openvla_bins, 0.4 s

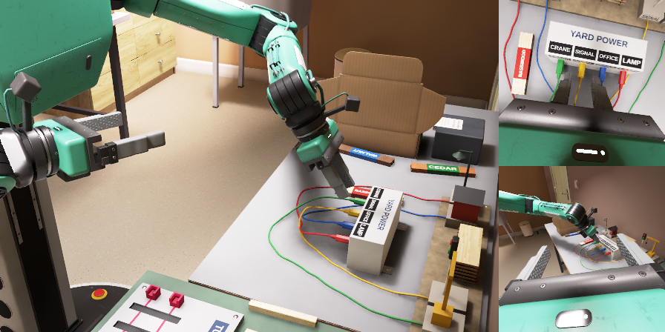R -163 -52 769, 77 -26 59, 64 28 -71, 110. L 184 40 1048, 51 83 23, -39 47 -79, 32. Camera 645, -1 -87 -49

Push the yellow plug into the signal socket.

128 128 128 128 128 128 255 102 88 119 128 128 128 74
